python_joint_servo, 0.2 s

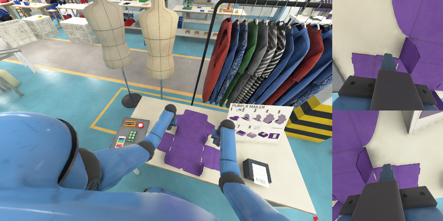R joints -3 23 68 1 -92 3, 575 -184 56, 0 2 -100, 0 -100 -2, 0. L joints -6 25 66 1 -91 6, 581 159 56, 0 -2 -100, -1 -100 2, 0. Torso joints 781. Camera 101 26 882, 60 21 -78, 33 -94 0
right.servo_j([-0.054, 0.407, 1.193, 0.022, -1.598, 0.056])
right.gripper.move(0.000)
left.servo_j([-0.103, 0.431, 1.155, 0.022, -1.582, 0.097])
left.gripper.move(0.000)
torso.move(0.781)

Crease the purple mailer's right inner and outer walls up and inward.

right.servo_j([0.021, 0.329, 1.298, 0.018, -1.627, -0.019])
left.servo_j([-0.025, 0.345, 1.277, 0.018, -1.620, 0.019])
